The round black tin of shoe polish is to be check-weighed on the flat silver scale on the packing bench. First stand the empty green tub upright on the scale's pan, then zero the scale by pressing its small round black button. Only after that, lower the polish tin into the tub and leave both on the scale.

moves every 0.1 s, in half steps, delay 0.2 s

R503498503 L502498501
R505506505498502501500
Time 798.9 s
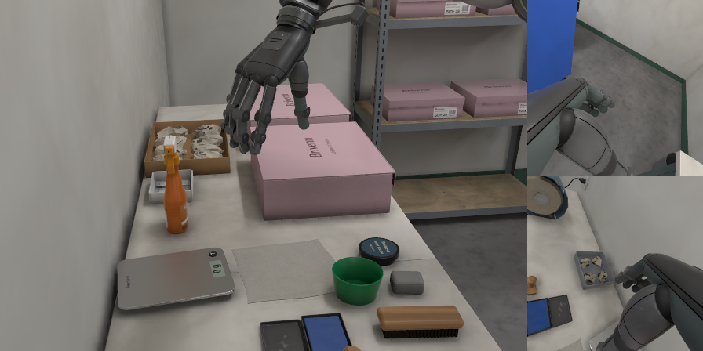C524 R506576464500600500437500422114t518487647i525624648m505625649r485625645l467623622e539508568 L694595281438563453429481568114t518513647i525376648m505376649r485375645l467377622e777596356

R510516506498506499500
R515534509493510498500
R521552509490514494500
R526568512486520493500
R533582514481524492500
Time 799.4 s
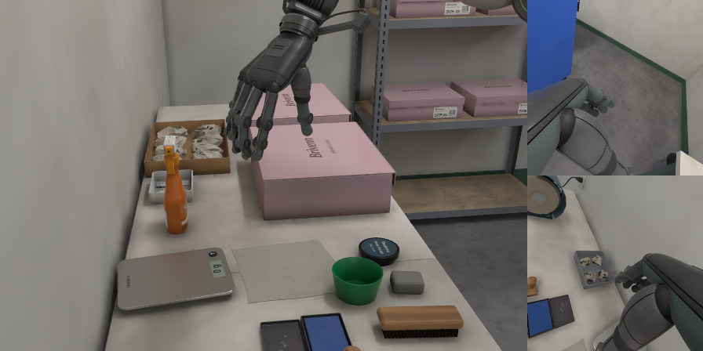C524 R507580465501600498434499425114t518487647i525624648m505625649r485625645l467623622e539510569 L694595281438563453429481568114t518513647i525376648m505376649r485375645l467377622e777596356

R534588518479528491500
R538590519477528492500
R539586523477530490500
R541582524475530490500
R542578526475532490500
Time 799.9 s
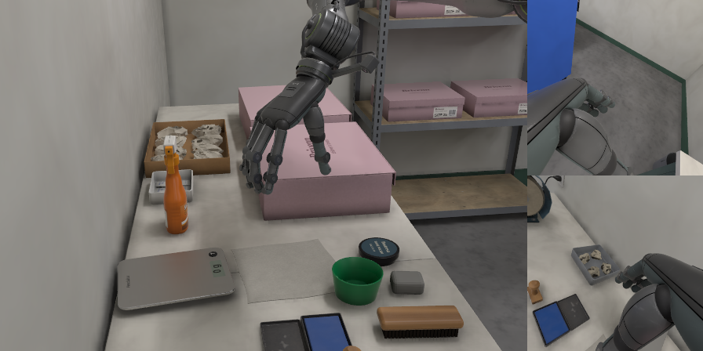C524 R513598467506598483421494439114t518487647i525624648m505625649r485625645l467623622e542527575 L694595281438563453429481568114t518513647i525376648m505376649r485375645l467377622e777596356

R543574528473532493500
R543568530473532493500
R544564532473532493500
R544558532475532492500
R542554534476530494500
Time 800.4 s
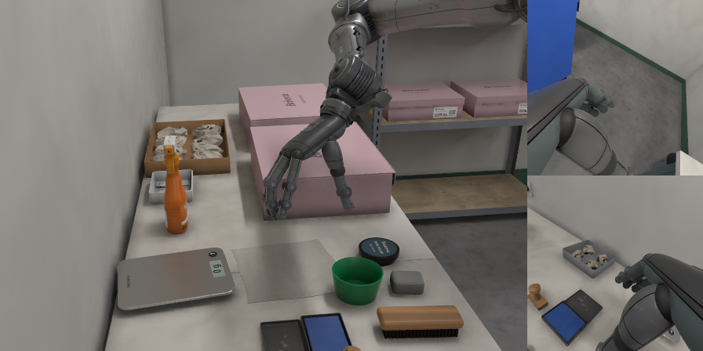C524 R522614471506593463409490460114t518487647i525624648m505625649r485625645l467623622e555551585 L694595281438563453429481568114t518513647i525376648m505376649r485375645l467377622e777596356

R542548534476530494500
R542544534478530493500
R544540534478532493500
R544538534478532495500
R544534534478532495500
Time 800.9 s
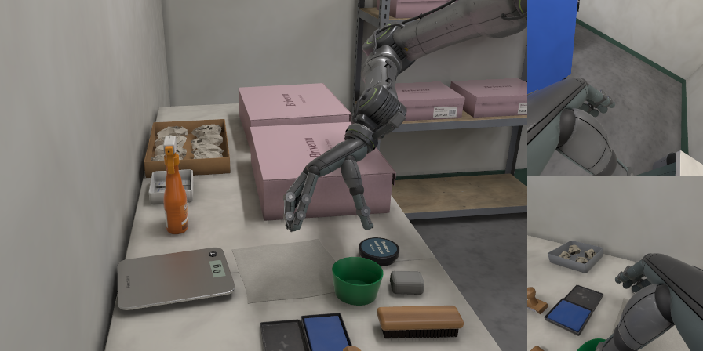C524 R530625477499584446402489484114t518487647i525624648m505625649r485625645l467623622e576571593 L694595281438563453429481568114t518513647i525376648m505376649r485375645l467377622e777596356

R545532536478532495500
R546528535480532495500
R546524535480532495500
R548520535482534496500
R548516535482534496500
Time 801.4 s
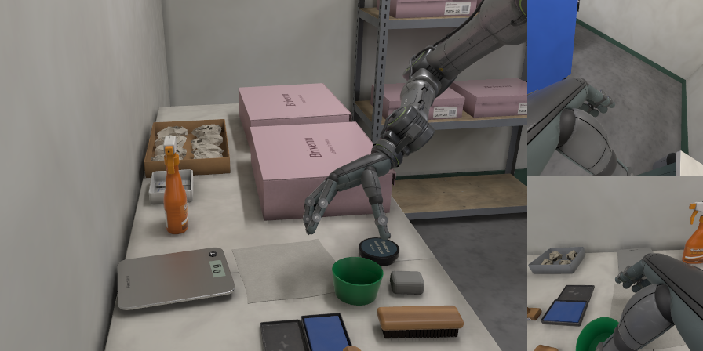C524 R539632484488575435401492510114t518487647i525624648m505625649r485625645l467623622e602586596 L694595281438563453429481568114t518513647i525376648m505376649r485375645l467377622e777596356

R548512533484532496500
R544506532486530495500
R536504526489526497500
R528502522491520496500
R518500514495512497500
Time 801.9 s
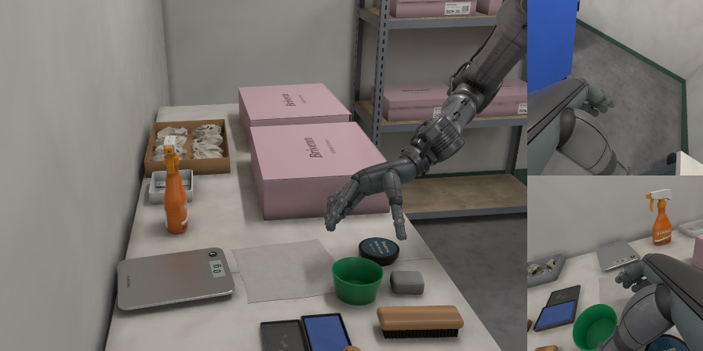C524 R547634490475568431405497532114t518487647i525624648m505625649r485625645l467623622e629594593 L694595281438563453429481568114t518513647i525376648m505376649r485375645l467377622e777596356

R510500508498506499500
hold
R501500502
hold
hold
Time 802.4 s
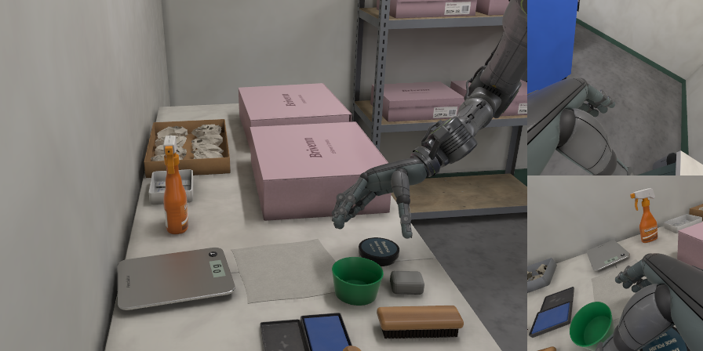C524 R551635493469566431409500541114t518487647i525624648m505625649r485625645l467623622e639596590 L694595281438563453429481568114t518513647i525376648m505376649r485375645l467377622e777596356

hold
hold
R501498504
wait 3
R496512491
R489524480t500502501i500498501m500498500r500498500l500499501
R480542464t500503501m500499500
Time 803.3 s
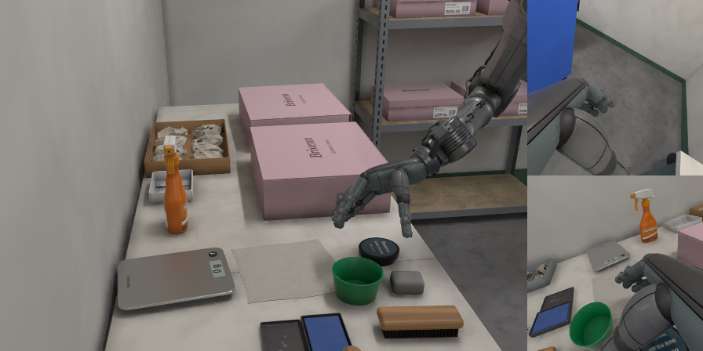C524 R551634493469566431409500541114t518487647i525624648m505625649r485625645l467623622e639596590 L694595281438563453429481568114t518513647i525376648m505376649r485375645l467377622e777596356

R476550455t500509502i500495501m500496500r500497500l500498501
R475554451t500502500i500498500m500497500
R475552453t500504501i500499500m500499500r500497500l500498501
R479544460t500499499m500499500r500499500l500502499
R481538468t500502500i500499500r500496500l500499500
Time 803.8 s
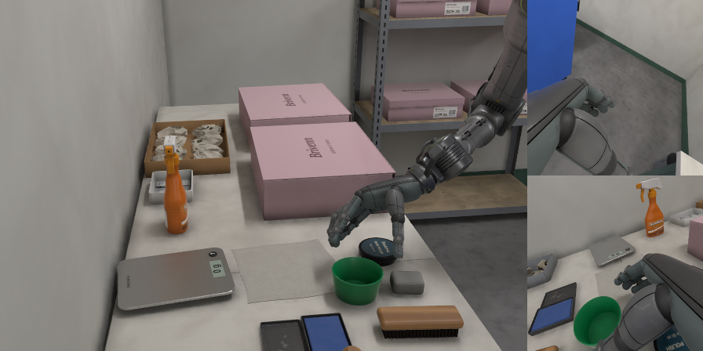C524 R547643485469566431409500541108t518494649i525619650m505621649r485622645l467621624e640607580 L694595281438563453429481568114t518513647i525376648m505376649r485375645l467377622e777596356

R488528476t500505501i500496501m500498500l500497502
R490520484t500501500i500498500m500497500l501500500
R496512491t500501500i500501500m500499500l500499501
Rt500504500i500499500m500499500l500498501
Rt500498500i500501500l499500500
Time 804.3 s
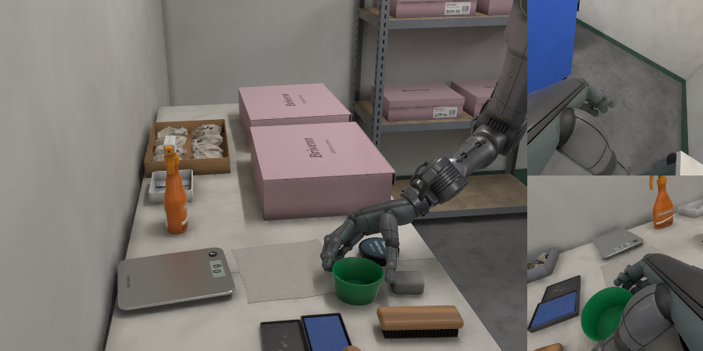C524 R544651478469566431409500541103t518497649i525617650m505619649r485618645l467619624e639614570 L694595281438563453429481568114t518513647i525376648m505376649r485375645l467377622e777596356

Rt500501500i500498500m500498500r500496500l500499501
Rt500498499i500501499r500499500l500501499
Rt500503499i500497499m500496500r500496500l501498501
Rt500506499i500494499m500493500r500495500l500497502
Rt500505500i500491500m500490500l500495502
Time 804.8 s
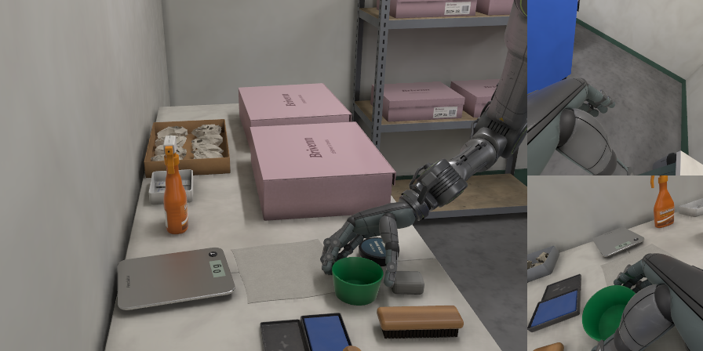C524 R543651477469566431409500541102t518497649i525617650m505617649r485615645l466618625e639615569 L694595281438563453429481568114t518513647i525376648m505376649r485375645l467377622e777596356

Rt500505500m500495500r500495500l500497501
Rt500501500i500498500m499500500r500495500l500496502
Rt500506500i500498500m500501500r500494500l500495502
Rt500510501i500495501m500499500l500495502
Rt500513501i500493501m500497500
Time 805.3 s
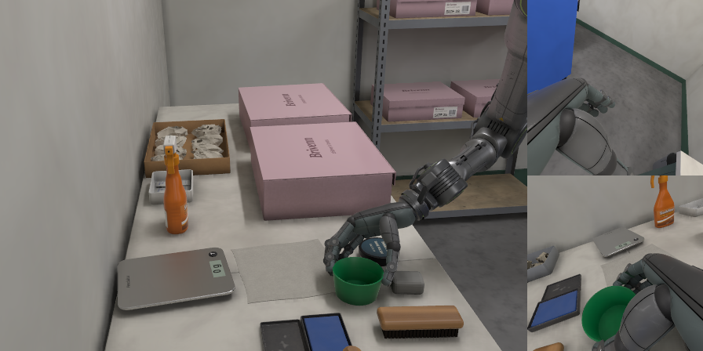C524 R543651477469566431409500541089t518502648i525609649m505609649r485608645l467612628e639615569 L694595281438563453429481568114t518513647i525376648m505376649r485375645l467377622e777596356

Rt500511501m500497500
Ri500491500m500496500r500499500l500499500
hold
Rt501511500
hold
hold
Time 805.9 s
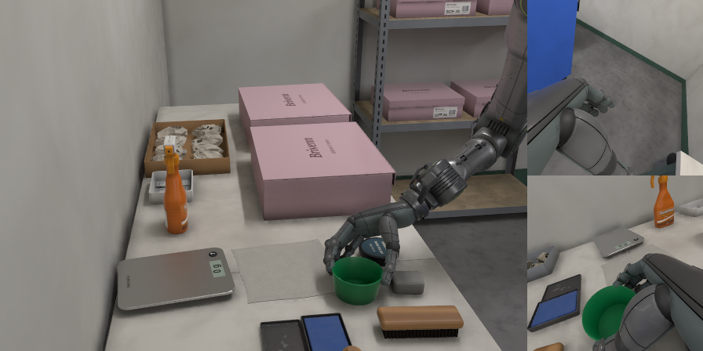C524 R543651477469566431409500541087t518504648i525609649m504609649r485603645l467606630e639615569 L694595281438563453429481568114t518513647i525376648m505376649r485375645l467377622e777596356

R499486502500502500500
R497470503
R486450504500506500500
R474438505500508500500
R454440506500508500500
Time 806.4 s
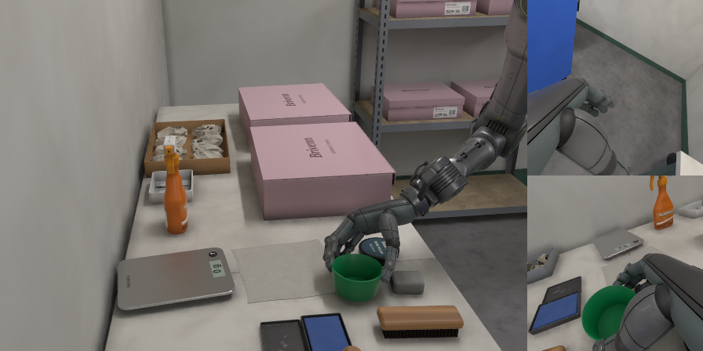C524 R543649477469566432409500541087t518504648i525609649m504609649r485603645l467606630e639615570 L694595281438563453429481568114t518513647i525376648m505376649r485375645l467377622e777596356

R436450508500508500500
R418468509500510500500
R406480510498510501500
R393490511498512501500
R386494513500512500500
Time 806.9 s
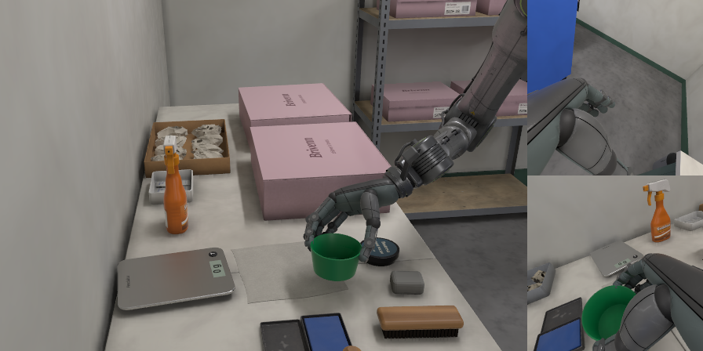C524 R533639479465566433411500546087t518504648i525609649m504608649r485603645l467606630e621612574 L694595281438563453429481568114t518513647i525376648m505376649r485375645l467377622e777596356

R375496514500514500500
R370494515501514502500
R363494515501516502500
R361494516502516501500
R361494514502516499500
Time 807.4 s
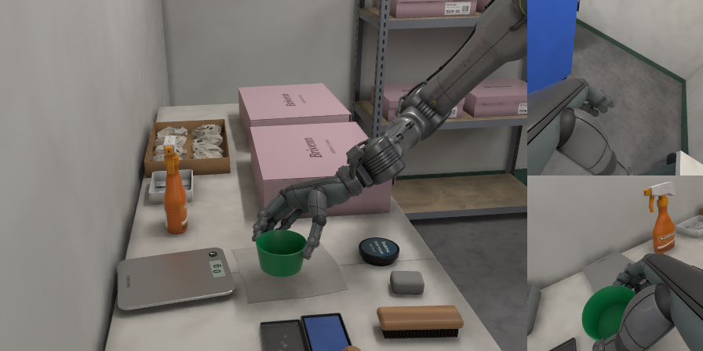C524 R505637481459565436416501555087t518504648i525609649m504608649r485603645l467606630e594605575 L694595281438563453429481568114t518513647i525376648m505376649r485375645l467377622e777596356

R363494515500514500500
R363494515500516500500
R365496515501516502500
R373500513501514502500
R388508513502512501500
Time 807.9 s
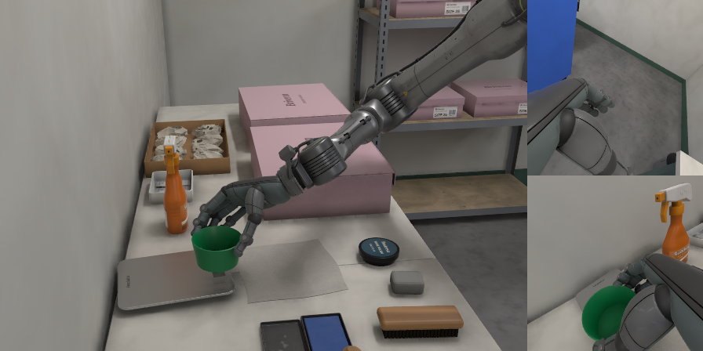C524 R474637484452566441423501564087t518504648i525609649m504608649r485603645l467606630e572598569 L694595281438563453429481568114t518513647i525376648m505376649r485375645l467377622e777596356

R412520511502510499500
R436532508
R460542504500504500500
R478546502
R492540500
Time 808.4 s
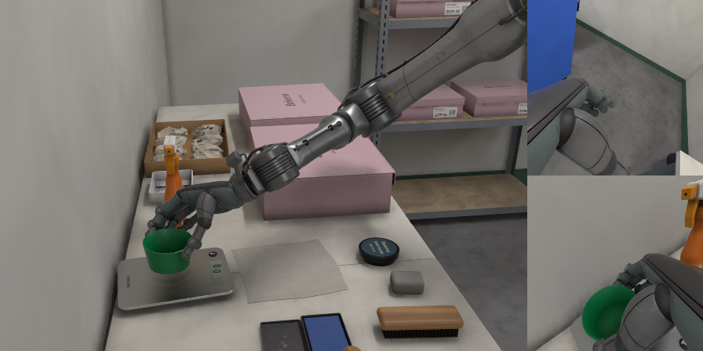C524 R453640487448566445427501569087t518504648i525609649m504608649r485603645l467606630e561597559 L694595281438563453429481568114t518513647i525376648m505376649r485375645l467377622e777596356

R500532500
hold
R502506501
hold
hold
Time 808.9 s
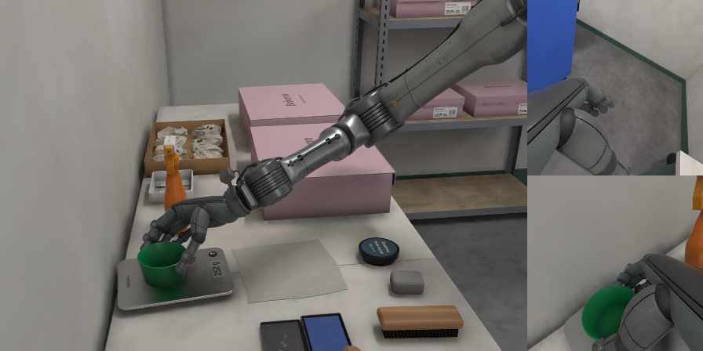C524 R450647487448566445428500569087t519504648i525609649m504608649r485603645l467606630e561601554 L694595281438563453429481568114t518513647i525376648m505376649r485375645l467377622e777596356

hold
Rt500506500i499496500m500499500
Rt499500500i500499500m500500501
Rt500499500i500501500m500501500r500501500l500501500
hold
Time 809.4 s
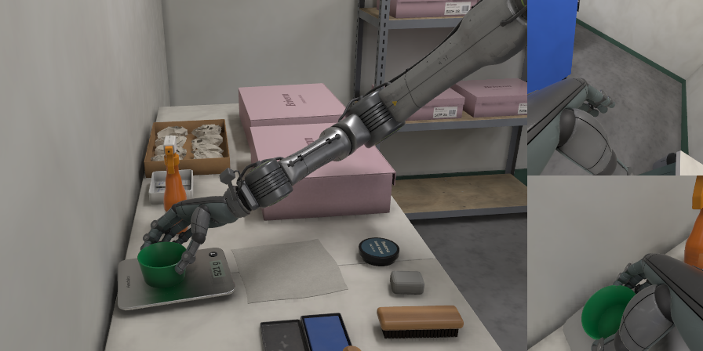C524 R450647487448566445428501569087t520504648i525610648m504609649r485603645l467606630e561601553 L694595281438563453429481568114t518513647i525376648m505376649r485375645l467377622e777596356

Rt500499500i500501500m500501499r500502500l500501500
Ri500501500m500502500r500502500l500501500
Rt500495500i500505500m500505500r500506500l500505498
Rt499494500m500505500r500510500l500508497
Rr500509500l500508497
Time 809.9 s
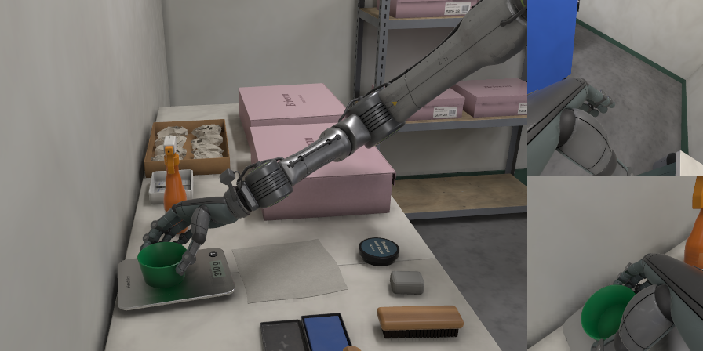C524 R450648487448566446428500569092t520502648i525612649m504611649r485605645l467608629e562601553 L694595281438563453429481568114t518513647i525376648m505376649r485375645l467377622e777596356

Rt499498500i500500501
R505492505t499498500i500501501m500502500r500503500l500504498
R511478510t499495500i500504500m500505500r500505500l500504498
R523460523t499496500
R536442534i500502500l500502499
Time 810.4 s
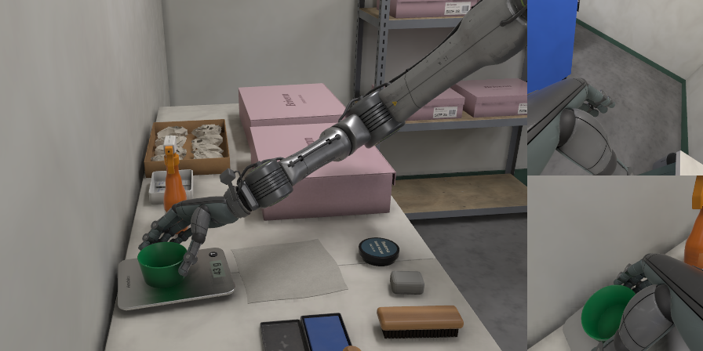C524 R451647487448566445428500569104t518495648i525617649m504616649r485616645l467617626e562601553 L694595281438563453429481568114t518513647i525376648m505376649r485375645l467377622e777596356

R554438550
R570440562504498501500
R580454568506496500500
R581470566508494500500
R572484554506494500500
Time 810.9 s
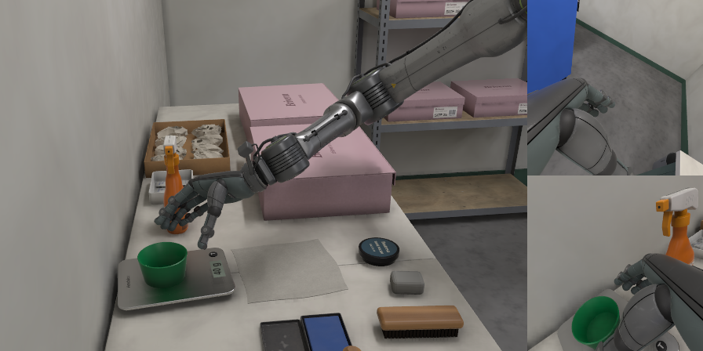C524 R460636496448566447428499569110t518492648i525620649m504620649r485620645l467620624e563592567 L694595281438563453429481568114t518513647i525376648m505376649r485375645l467377622e777596356

R557492543506496500500
R538496527
R521498515
hold
hold
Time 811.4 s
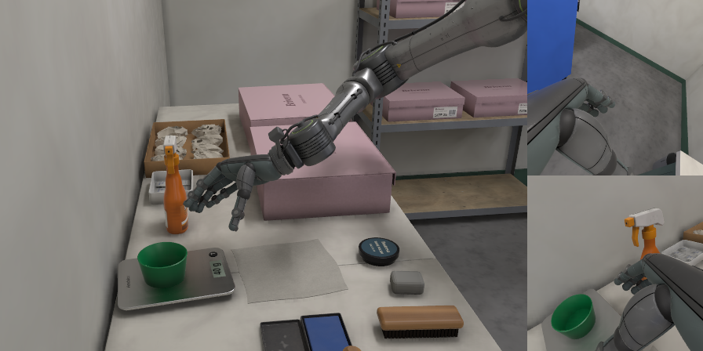C524 R473633506449568448426496567110t518492648i525620649m504620649r485620645l467620624e569581582 L694595281438563453429481568114t518513647i525376648m505376649r485375645l467377622e777596356

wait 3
R502496501
hold
hold
Rt506503501i500503499
Rt539527501i501514495m500510499r500504499
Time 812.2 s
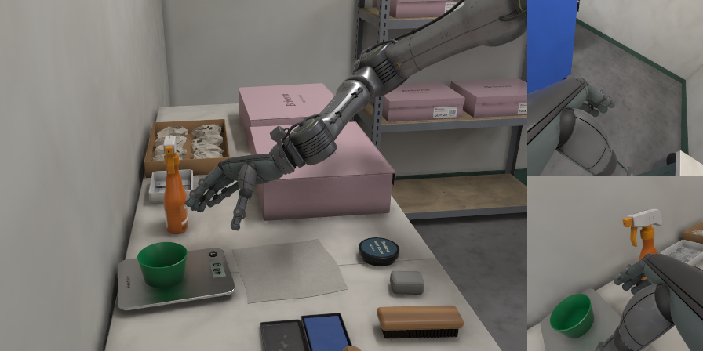C524 R473633506449569448426496567110t518492648i525620649m504620649r485620645l467620624e570580583 L694595281438563453429481568114t518513647i525376648m505376649r485375645l467377622e777596356

Rt566561485i504535482m500529495r498518496l497506497
Rt560590462i506543471m501547484r496533487l492514491
Rt516597445i505530477m501542480r495540478l489520484
Rt484570457m501529480r496532477l490519482
Rt478536477i501506493m500514488l494510489
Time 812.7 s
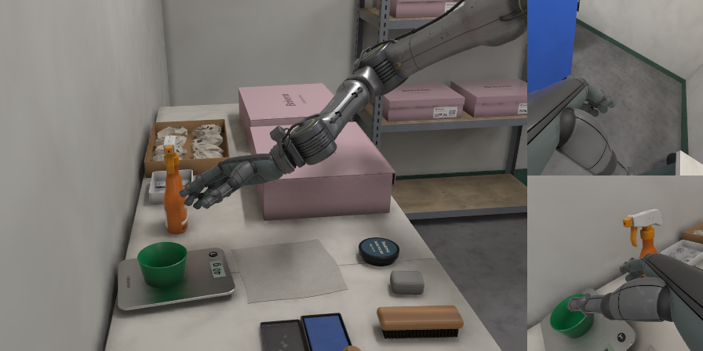C524 R473633506449569448426496567084t587551633i529654632m504652643r483640640l463626620e570580583 L694595281438563453429481568114t518513647i525376648m505376649r485375645l467377622e777596356

Rt488510496i499499501m500505496
Rt497493507i492474521m499476517r500494506l499498501
Rt492476515i488435535m499418524r503440527l501480514
Rt481461513i491406525m501383485r507390503l511430515
Rt465451501i497419507m503408449r508395454l519409479
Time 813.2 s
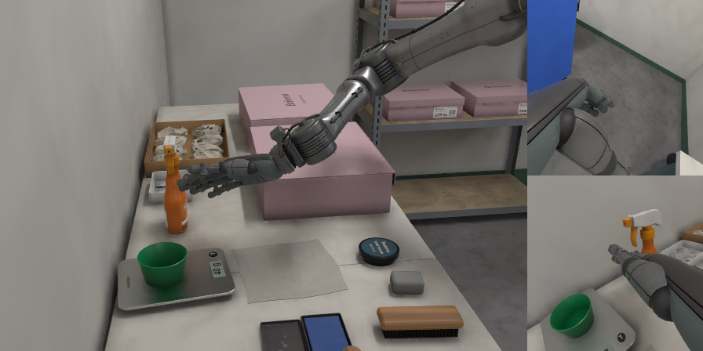C524 R473633506449569448426496567032t571618593i529661626m505674630r479670619l453643605e570580583 L694595281438563453429481568114t518513647i525376648m505376649r485375645l467377622e777596356

Rt465457491i502455496m502459450r505444442l516433451
Rt478474492i501484496m501492477r502487465l511477459
Rt491490495m501498492l503498485
R502498501t493497496m500500494r500500493l501500494
R502508501t496499497
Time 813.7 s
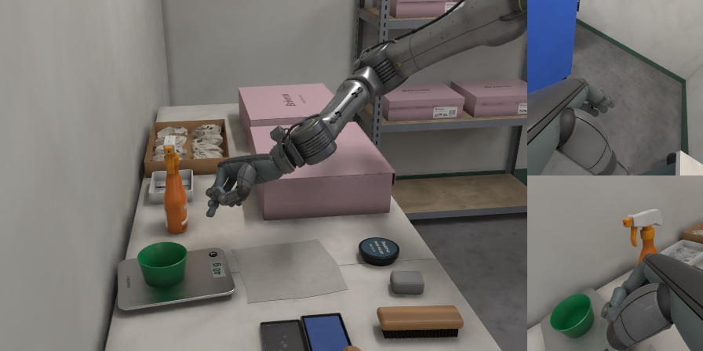C524 R473633506449569448426496567000t535560602i521559649m507552596r488548588l472546581e570580583 L694595281438563453429481568114t518513647i525376648m505376649r485375645l467377622e777596356

R502524501r500501496l500501497
R502546501t499501498
R503562503500498500500t499501498
R503572503
R503572503
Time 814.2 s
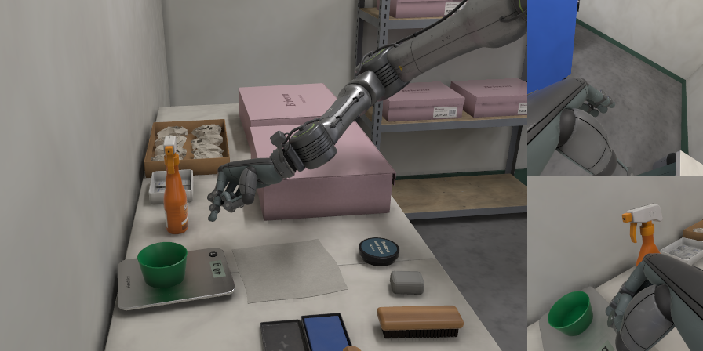C524 R473636506449569448426496567000t526552597i521555648m507552589r488548579l474546571e571583582 L694595281438563453429481568114t518513647i525376648m505376649r485375645l467377622e777596356

R502564501i500502501
R502554501
R502542501
R502534501
R502522499
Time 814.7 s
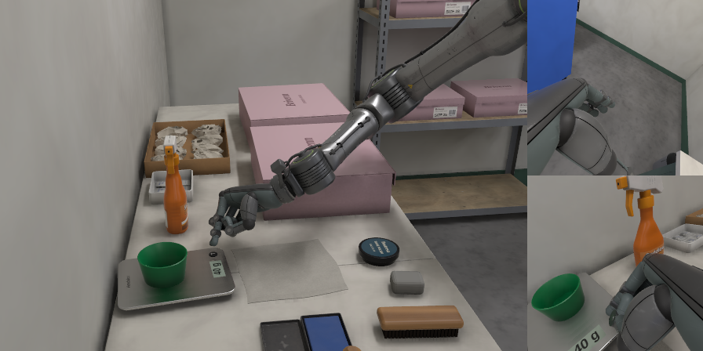C524 R473651506450569447425496566000t525552596i521556648m507552589r488548578l473546571e578595576 L694595281438563453429481568114t518513647i525376648m505376649r485375645l467377622e777596356

hold
R502498501
R501482502i499501500
R501458502
R501436502i499499500
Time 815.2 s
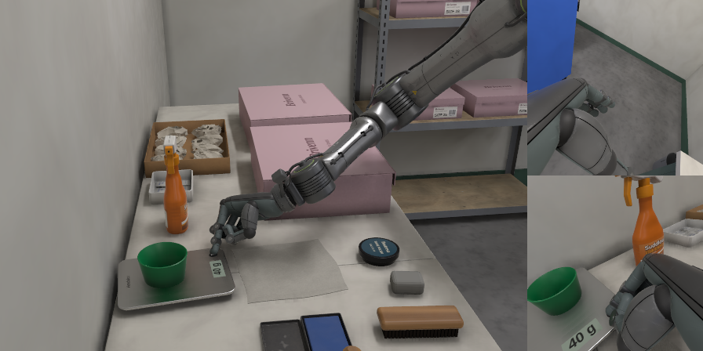C524 R474655506449568447425496566000t525552595i521557648m507552589r488548578l473546571e579598574 L694595281438563453429481568114t518513647i525376648m505376649r485375645l467377622e777596356

R502428501
R502434501i500499500
R502454501
R500474500
hold
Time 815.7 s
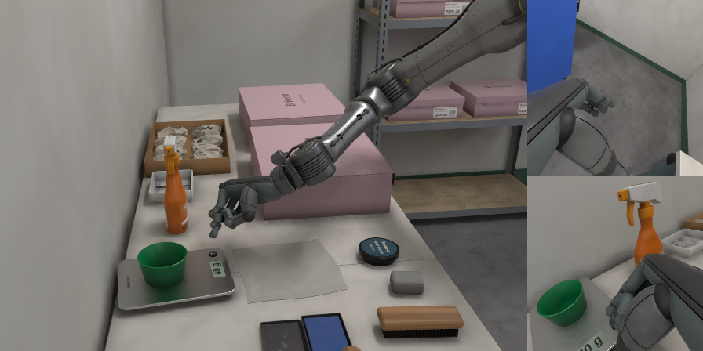C524 R474644506450569448426496567000t525552595i521556648m507552589r488548578l473546571e575589579 L694595281438563453429481568114t518513647i525376648m505376649r485375645l467377622e777596356

hold
hold
hold
Rt500500502i499504501
Rt500500518i498520505
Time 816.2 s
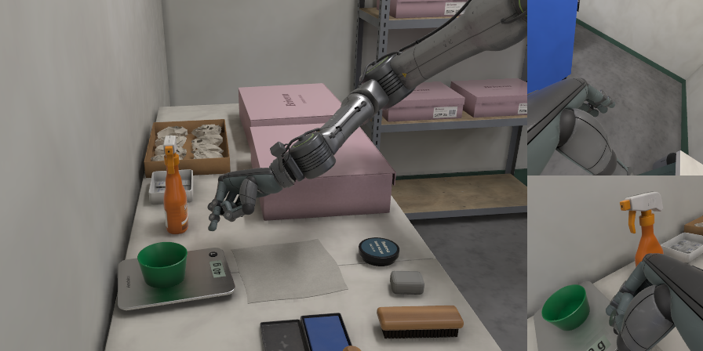C524 R473641506450569448425496566000t525552595i521557648m507552589r488548578l473546571e573587581 L694595281438563453429481568114t518513647i525376648m505376649r485375645l467377622e777596356

Rt497481544i497539505
Rt494448548i498550501l501500500
Rt494438529i500543496
Rt497461508l501500500
Rt499483498i500514496l501500500
